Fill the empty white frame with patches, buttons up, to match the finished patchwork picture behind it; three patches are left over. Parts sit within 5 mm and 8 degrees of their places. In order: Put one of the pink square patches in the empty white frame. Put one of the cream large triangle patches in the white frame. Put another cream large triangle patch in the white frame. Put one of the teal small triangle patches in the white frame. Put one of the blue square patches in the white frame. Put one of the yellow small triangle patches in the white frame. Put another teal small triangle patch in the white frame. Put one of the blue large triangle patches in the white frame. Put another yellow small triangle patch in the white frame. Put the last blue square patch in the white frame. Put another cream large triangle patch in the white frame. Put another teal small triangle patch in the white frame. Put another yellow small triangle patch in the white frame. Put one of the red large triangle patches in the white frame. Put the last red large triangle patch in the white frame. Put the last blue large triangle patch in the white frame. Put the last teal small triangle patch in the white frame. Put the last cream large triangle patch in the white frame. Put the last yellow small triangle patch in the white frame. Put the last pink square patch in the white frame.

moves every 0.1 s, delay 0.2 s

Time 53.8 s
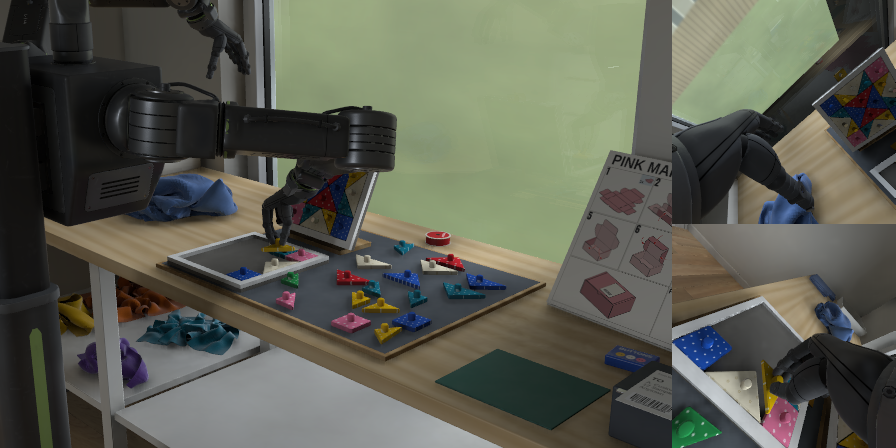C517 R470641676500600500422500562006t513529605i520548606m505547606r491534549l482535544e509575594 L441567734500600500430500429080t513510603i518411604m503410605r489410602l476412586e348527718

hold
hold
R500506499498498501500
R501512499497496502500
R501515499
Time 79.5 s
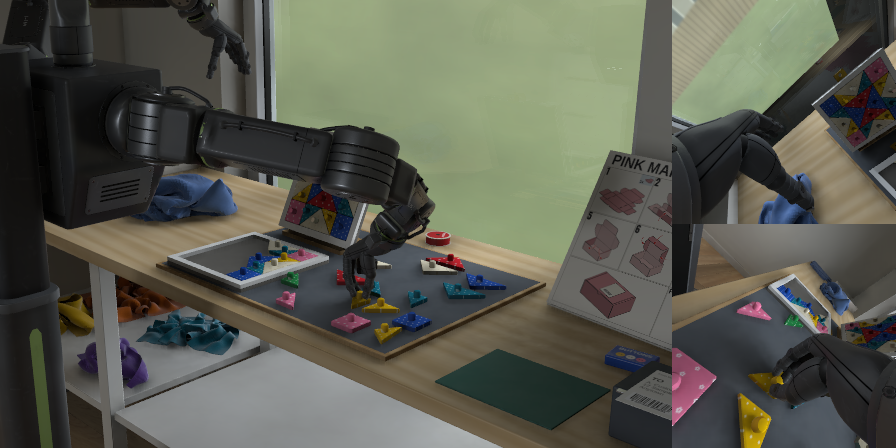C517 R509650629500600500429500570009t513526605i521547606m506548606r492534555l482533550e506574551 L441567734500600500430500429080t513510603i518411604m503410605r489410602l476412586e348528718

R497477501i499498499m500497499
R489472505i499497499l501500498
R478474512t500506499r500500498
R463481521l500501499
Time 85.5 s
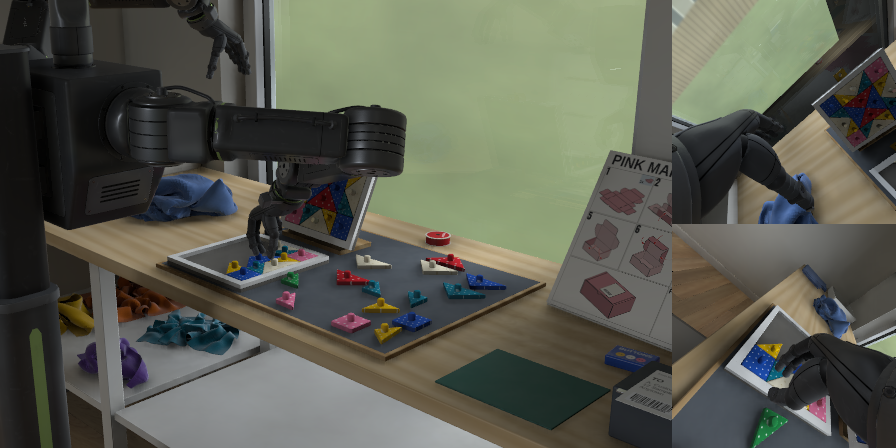C517 R467639650500600500436500577022t513522604i520557606m505557606r492534555l482533549e511571573 L441567734500600500430500429080t513510603i518411604m503410605r489410602l476412586e348528718

R564500451499521500500
R565500451499521499500
R565501451499521499500
R565503451499521499500
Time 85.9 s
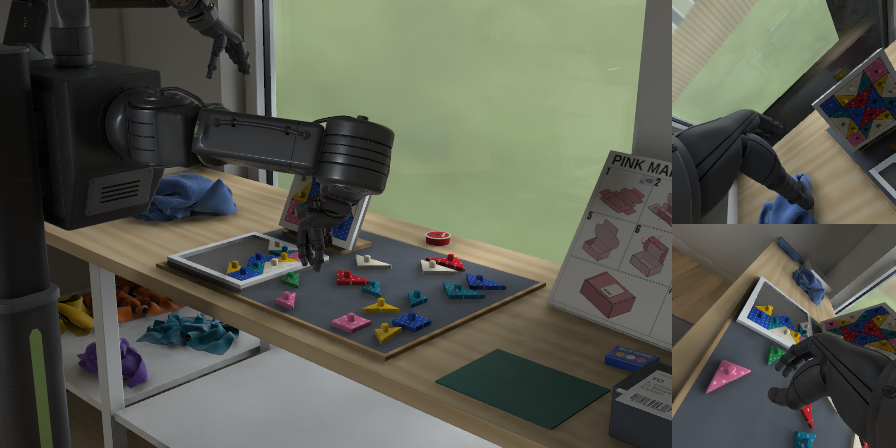C517 R490639633499600501458499591022t513522604i520557606m505557606r492534555l482533550e504570546 L441567734500600500430500429080t513510603i518411604m503410605r489410602l476412586e348528718

R565505451499520500500
R563507452499520499500
R554507458499518499500
R544507466499514499500
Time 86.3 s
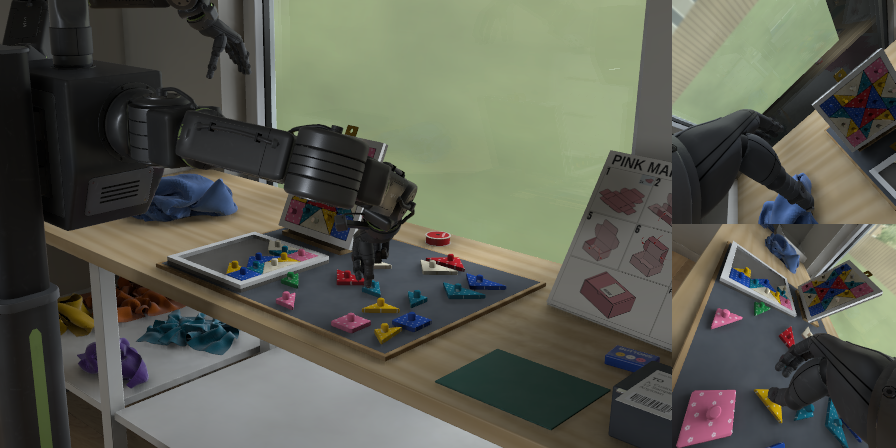C517 R513640616499600500481499598022t513522604i520557606m505557606r492534555l482533550e495570531 L441567734500600500430500429080t513510603i518411604m503410605r489410602l476412586e348528718

R530506477500510499500
R518505486500506499500
R508503493
hold
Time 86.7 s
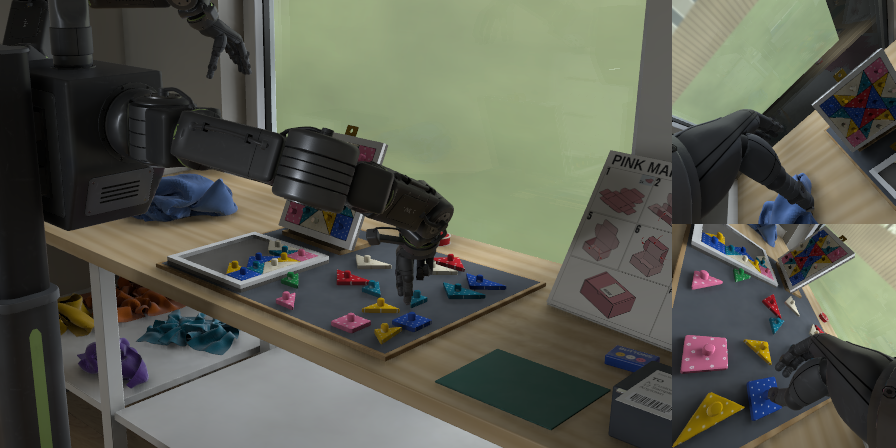C517 R528643606500600501498499600022t513522604i520557606m505557606r492534555l482533550e492570527 L441567734500600500430500429080t513510603i518411604m503410605r489410602l476412586e348528718

hold
hold
R499499500
hold
hold
R498498501
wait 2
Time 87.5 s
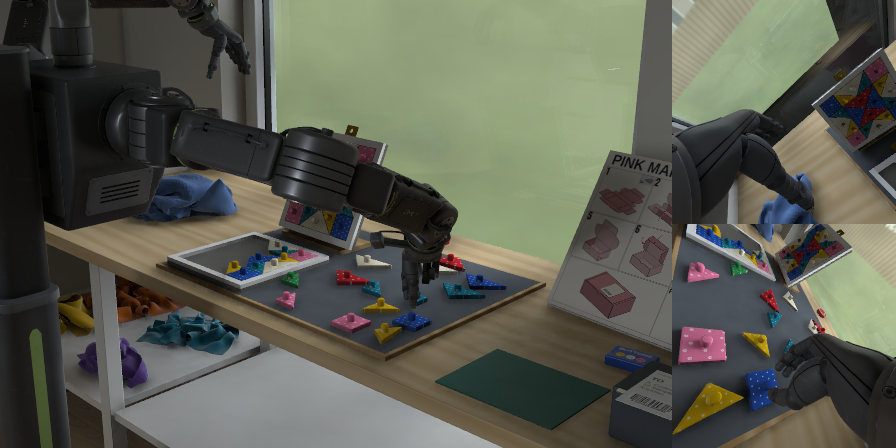C517 R530643604500600500499500600022t513522604i520557606m505557606r492534555l482533550e491570527 L441567734500600500430500429080t513510603i518411604m503410605r489410602l476412586e348528718

R499499500
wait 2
R499506499e504495505 Le500496501
R499512499
R500515499
